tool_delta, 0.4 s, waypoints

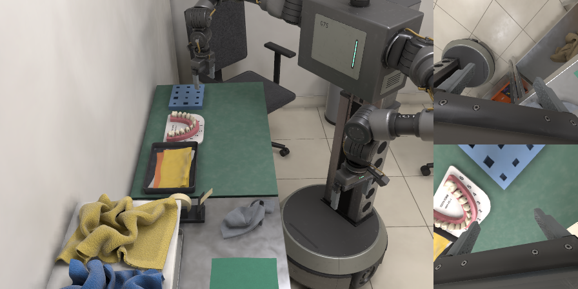R -97 933 1600, 1 100 0, 58 -1 81, 100. L 361 948 894, 0 100 1, -89 0 -45, 108. Base. Camera 1096, -3 63 78, 100 5 0

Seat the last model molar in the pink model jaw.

R495511497500500504510 L500499499500500499500 B500500500
